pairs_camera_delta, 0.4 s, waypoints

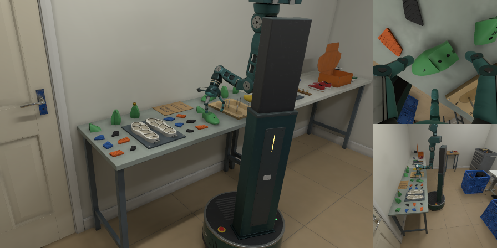R 164 -99 1895, -3 91 41, 62 -31 73, 114, tips 0 -58 153, 67 38 153, -54 31 152. Base. Camera 776, 3 -91 -42

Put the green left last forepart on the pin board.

position x=-2 y=+58 z=+26 rotation rx=+0.5 ry=+0.5 rz=+0.1 grip=-1 thumb thumb_x=+0 thumb_y=+1 thumb_z=+0 index index_x=+0 index_y=+0 index_z=+0 middle middle_x=+0 middle_y=+0 middle_z=+0
